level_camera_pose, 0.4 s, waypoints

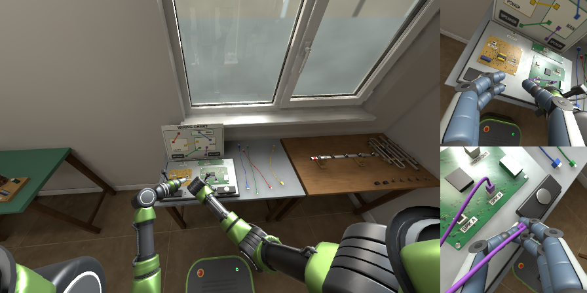R -49 858 411, 49 85 19, 73 -28 -62, 0, tips 0 3 139, 12 17 150, -12 -2 142. L -224 713 385, 1 78 62, 93 -23 28, 28, tips 0 23 145, 12 -22 147, -12 -22 147. Base. Camera 1667, 0 74 67, 100 0 0
R488714353549585519573472438000t500500500i500500500m500500500 L444678346501578562593477528028t500500500i500500500m500500500 B500500500

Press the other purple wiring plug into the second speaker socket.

R493706353548585521574473439000t500517489i500466482m500488493 L444679346501579561593477529028t500501501
